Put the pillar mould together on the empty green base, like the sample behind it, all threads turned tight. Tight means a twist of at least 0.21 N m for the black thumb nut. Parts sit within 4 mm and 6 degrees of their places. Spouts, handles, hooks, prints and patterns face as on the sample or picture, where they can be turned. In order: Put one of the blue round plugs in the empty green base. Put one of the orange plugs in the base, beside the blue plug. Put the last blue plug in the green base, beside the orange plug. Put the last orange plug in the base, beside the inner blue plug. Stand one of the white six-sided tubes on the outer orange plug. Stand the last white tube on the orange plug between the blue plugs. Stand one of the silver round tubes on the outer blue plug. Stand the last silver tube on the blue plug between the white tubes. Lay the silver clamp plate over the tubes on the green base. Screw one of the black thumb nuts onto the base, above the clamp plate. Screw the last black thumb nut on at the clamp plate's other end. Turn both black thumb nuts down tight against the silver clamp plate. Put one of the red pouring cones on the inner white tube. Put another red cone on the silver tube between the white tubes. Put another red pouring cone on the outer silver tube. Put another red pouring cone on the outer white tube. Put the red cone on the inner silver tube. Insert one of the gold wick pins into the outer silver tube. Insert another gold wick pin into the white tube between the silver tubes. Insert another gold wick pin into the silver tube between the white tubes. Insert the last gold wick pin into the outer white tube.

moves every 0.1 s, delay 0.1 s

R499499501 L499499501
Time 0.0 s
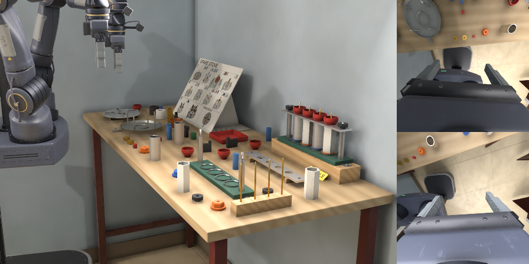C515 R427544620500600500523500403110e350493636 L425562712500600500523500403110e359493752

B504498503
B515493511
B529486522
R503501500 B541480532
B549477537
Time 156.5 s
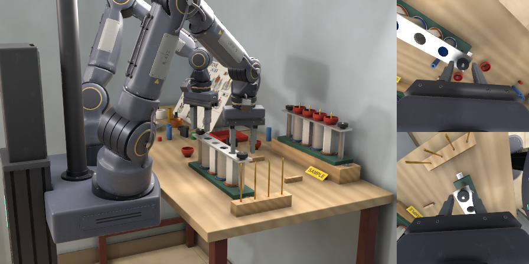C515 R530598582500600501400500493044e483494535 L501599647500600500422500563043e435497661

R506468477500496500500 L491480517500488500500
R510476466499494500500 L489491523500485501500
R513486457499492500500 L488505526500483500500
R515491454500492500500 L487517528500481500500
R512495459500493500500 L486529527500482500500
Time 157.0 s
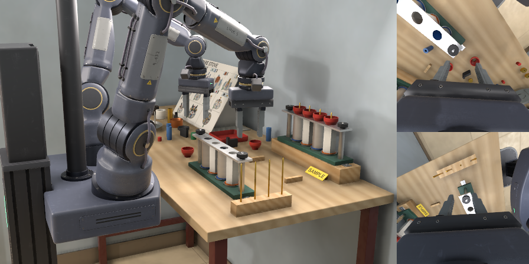C515 R535585566500600500401500483044e477494523 L496594658500600500409500541061e428496662

R509497469500494500500 L487538526500483500500
R505499483 L489543523500485500500
R502500492499499500500 L490543520500487500500
R500500497 L492537514500491500500
L494528509501494499500
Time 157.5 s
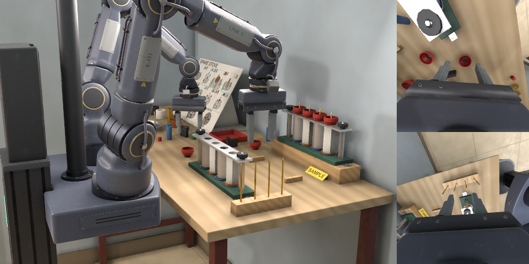C515 R538585555500600500403500476044e475494520 L490615670500600499401500514061e437501667

L497516505501496499500
L498507502
L499502501
hold
hold
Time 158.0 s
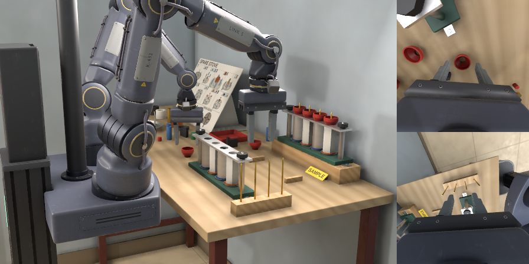C515 R538585554500600500403500476044e475494520 L489622672500600500400500510061e440502668

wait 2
L500501499
L500505500e507501498
L500511501
L500516501500501501460
L500513501500501501460
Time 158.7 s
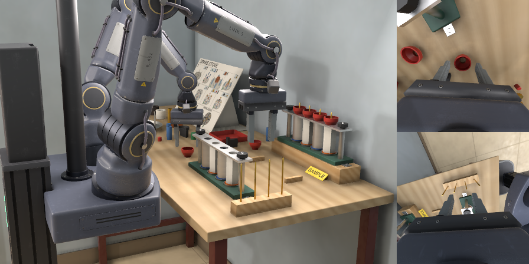C515 R538585554500600500403500476044e476494520 L490624672500600500401500510061e443503668

L499507500500500500460
L499503500500500500460
L499501500500500500460
L499501500500500500490
L499501500500500500490
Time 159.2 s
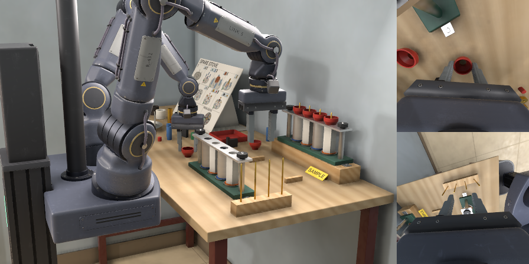C515 R538585554500600500403500476044e476494520 L490628673499600500401500511044e446505669

R499499500 L499501500500500500490
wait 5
L499499499
L499496499
L500488496
L502478492
L505467486
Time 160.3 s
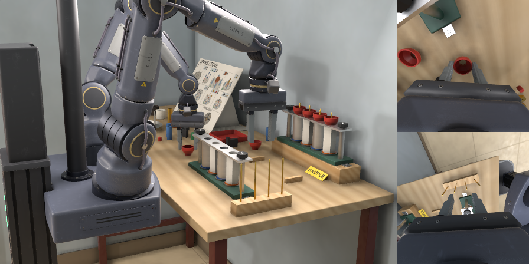C515 R538584555500600500403500476044e475494520 L490625672500600500401500511044e444504668

L508460481
L509456477
L510454475
L511457473
L512461470
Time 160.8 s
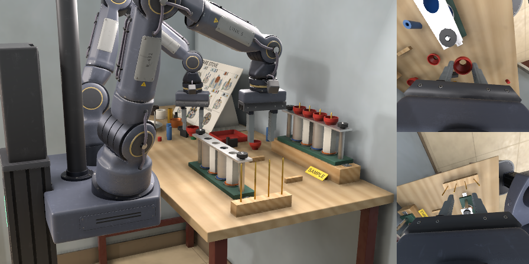C515 R538584554500600500403500476044e475494520 L496601659500600500401500511044e432497661

L514472465
L517482460
L519493455500499500500
L519501453
L519507454
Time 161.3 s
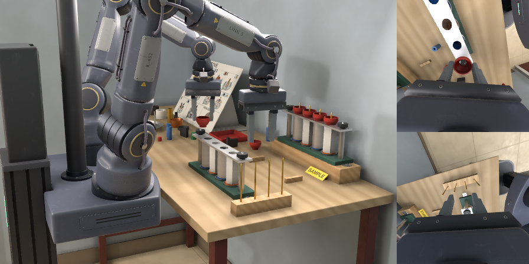C515 R538585554500600500403500476044e476494520 L505593638499600500400499510044e439496655

L518511456
L514510465
L510508474
L506505485
L502502493
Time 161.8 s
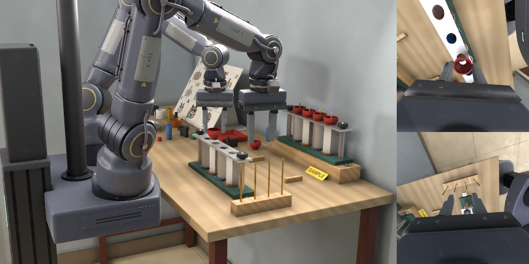C515 R538585554500600500403500476044e475494520 L512597622499600500400499510044e450499649

hold
hold
hold
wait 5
L500501500
L500502500
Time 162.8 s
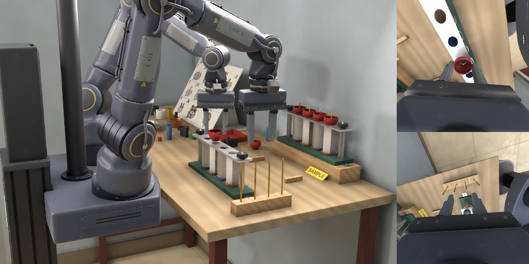C515 R538585554500600500403500476044e475494520 L512598621500600500400500510044e451499648

L500504501
L499506501499500499500
L499507501
L499507500
L499506500e504501495
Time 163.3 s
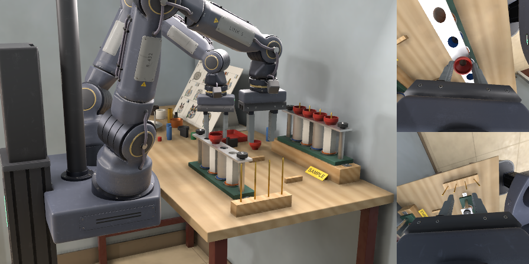C515 R538585554500600500403500476044e475494520 L512601621500600499400500510044e452500649

L499504500
hold
L499501500500500500500
hold
hold
L499501500500500500513
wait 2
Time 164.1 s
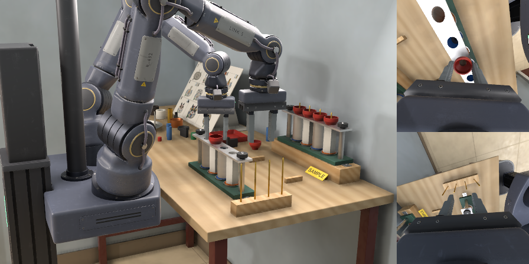C515 R538585554500600500403500476044e475494520 L513602621500600499401500510044e453500647

hold
hold
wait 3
R500499498 L499498500
R501499495 L499495500
R505499486 L499488501
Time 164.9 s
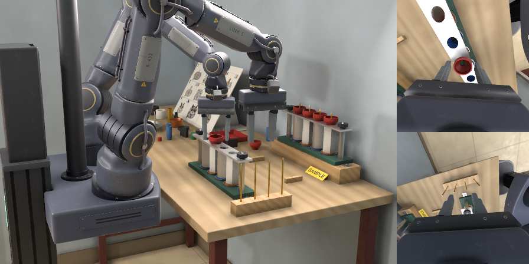C515 R539584554500600500403500476044e475494520 L513602621500600499401500510057e453500647

R509500477 L500481503500500500504
R511500472 L504476509500498500500
R510499473 L508476516500496500500
R507499481 L514482528500494500500
R503499491 L519492537500493500500
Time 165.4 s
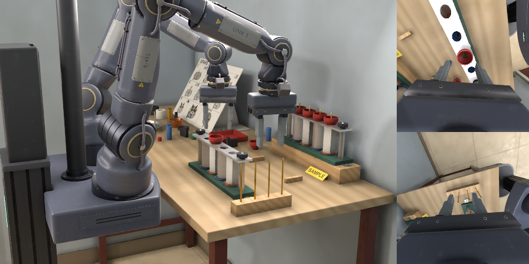C515 R544585542500600500403500476044e476494518 L515592626500600499400500506061e449499650

L522501544500491500500
R499499500 L524506548500490500500
L524508547500491499500
L524508548501491499500
L523508547501491500500
